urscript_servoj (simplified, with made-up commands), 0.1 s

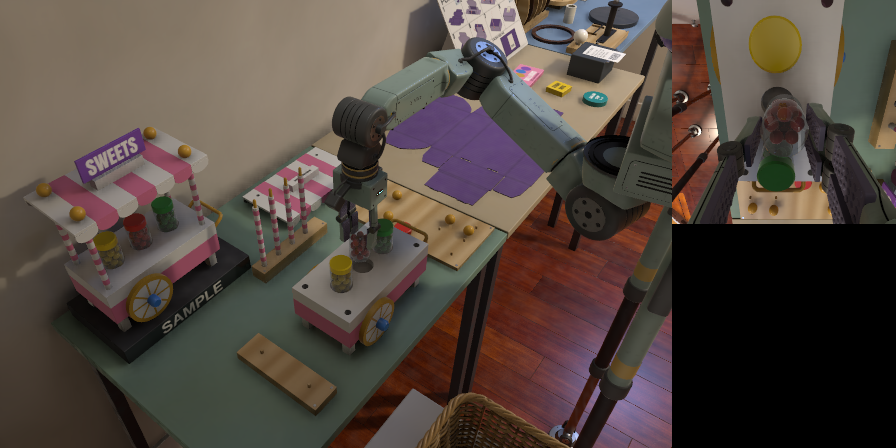R joints 26 113 -78 104 -64 95 2, 616 237 191, 0 0 -100, 98 -17 0, 40. Torso joints 601. Base. Camera 237 963 936, 38 -65 -66, -87 -49 -3
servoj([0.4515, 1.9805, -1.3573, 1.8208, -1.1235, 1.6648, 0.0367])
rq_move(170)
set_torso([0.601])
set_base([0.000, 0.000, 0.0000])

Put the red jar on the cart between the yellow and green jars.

servoj([0.4470, 1.9692, -1.3685, 1.8483, -1.1304, 1.6426, 0.0629])
rq_move(190)
set_base([0.000, 0.000, -0.0001])
